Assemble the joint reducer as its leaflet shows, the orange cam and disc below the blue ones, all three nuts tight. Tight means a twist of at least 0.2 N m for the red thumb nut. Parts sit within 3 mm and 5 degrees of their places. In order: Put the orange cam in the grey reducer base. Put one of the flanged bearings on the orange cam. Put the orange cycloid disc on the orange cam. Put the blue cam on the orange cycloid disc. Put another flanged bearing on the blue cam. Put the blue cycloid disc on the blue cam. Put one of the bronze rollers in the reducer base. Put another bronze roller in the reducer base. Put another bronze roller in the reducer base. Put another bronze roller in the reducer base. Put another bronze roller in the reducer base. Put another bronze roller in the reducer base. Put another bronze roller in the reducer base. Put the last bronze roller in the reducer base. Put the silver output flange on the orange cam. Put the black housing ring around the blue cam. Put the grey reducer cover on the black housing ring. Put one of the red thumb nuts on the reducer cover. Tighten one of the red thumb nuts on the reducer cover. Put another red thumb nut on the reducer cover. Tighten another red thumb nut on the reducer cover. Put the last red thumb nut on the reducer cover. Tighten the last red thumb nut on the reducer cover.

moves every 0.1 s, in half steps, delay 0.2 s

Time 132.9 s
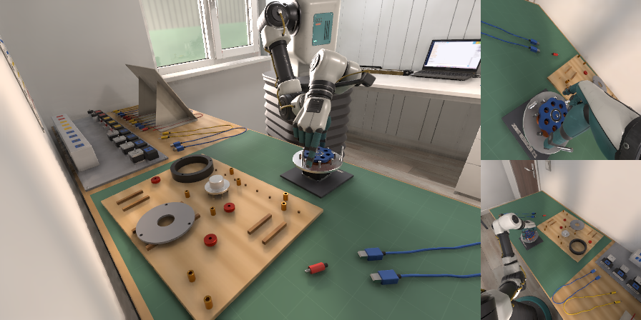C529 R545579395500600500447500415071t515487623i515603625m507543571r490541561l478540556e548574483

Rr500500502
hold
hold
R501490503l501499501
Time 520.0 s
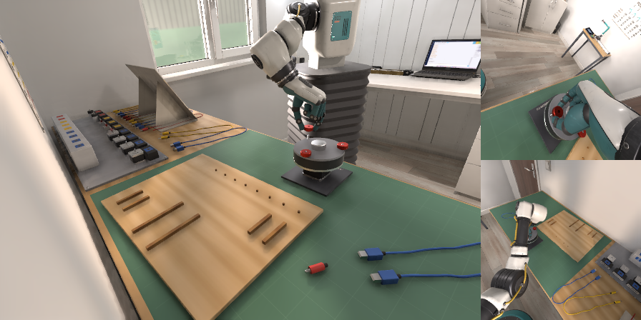C529 R544568412500600500595500470011t515528624i515564626m507545563r490543556l478541551e538539491

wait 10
R502498502
R502502502
R502506502
R501506504
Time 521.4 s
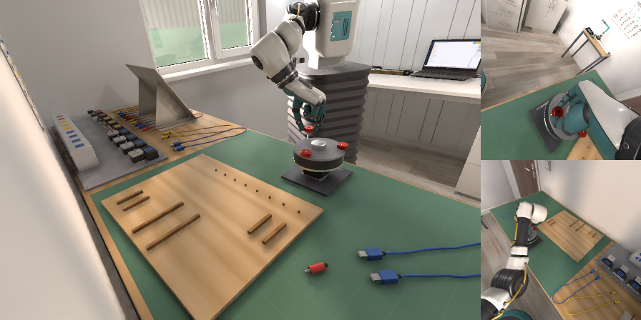C529 R544568412500600500595500470011t515528624i515564626m507545563r490543556l478541551e538540491

R501504504
R501502504
R502502502
R502502502
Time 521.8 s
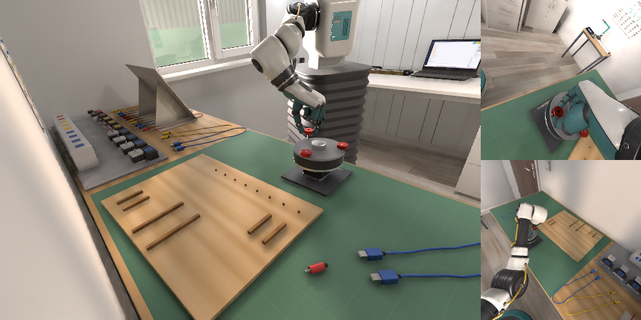C529 R544570413500600500595500470011t515528624i515564626m507545563r490543556l478541551e538540491

R504502503
R503502505
R502504502
R502504502
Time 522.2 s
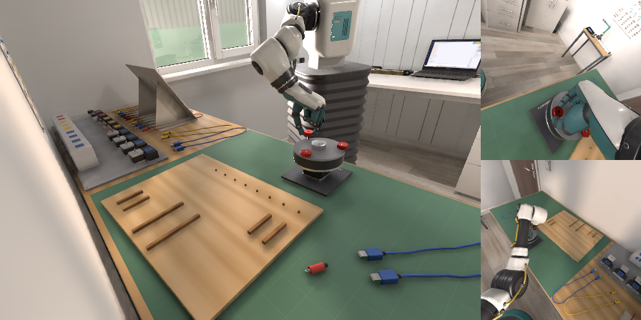C529 R544571413500600500595500470011t515528624i515564626m507545563r490543556l478541551e538541491

R502502502
hold
hold
hold
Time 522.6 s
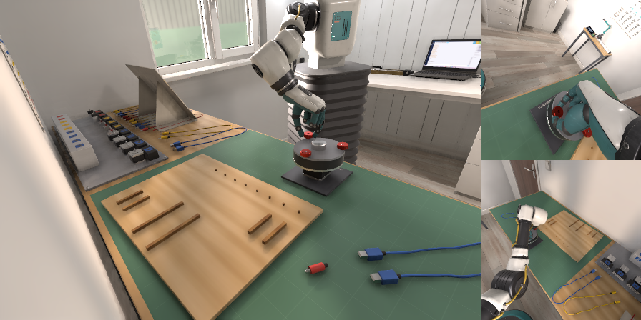C529 R544573412500600500595500470011t515528624i515564626m507545563r490543556l478541551e538541492

hold
hold
R503494505
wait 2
R501494504498502500500
R501494504498506500500t501512497i502488497
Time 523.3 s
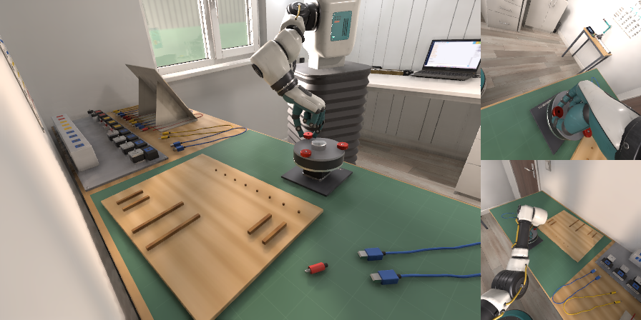C529 R544573412500600500595500470011t515528624i515563626m507545563r490543556l478541551e538541492

R501494504500518500500i502488496
R501494504500532502500t501513497i502487496
R502494502500562502500t502514497
R502494502500588500500
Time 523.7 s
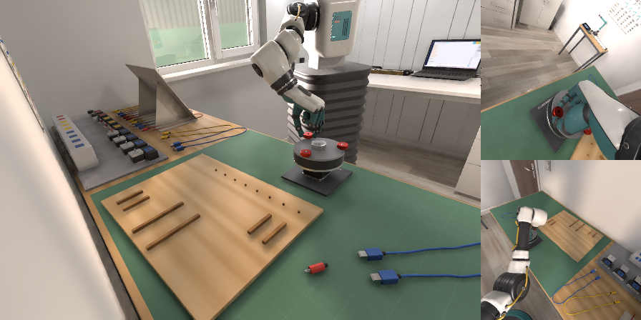C529 R544572413500600500591500458011t514528624i515563625m507545563r490543556l478541551e537545495

R501494504500606500500
R501494504500610500500
R504496503498612500500
R504496503498610500500
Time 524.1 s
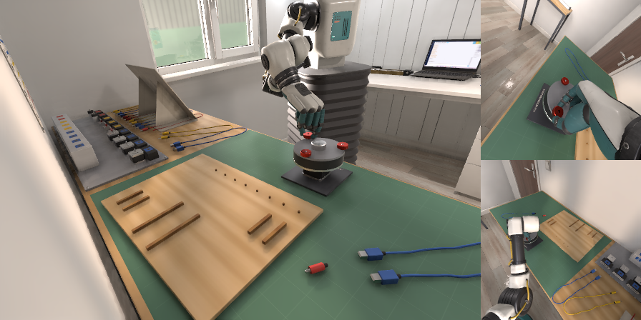C529 R544572413500600500535500406010t514530624i515564626m507545563r490543556l478541551e537558505

R504494503500612502500
R502496502502614502500
R504494503502612502500
R504494503502612500500
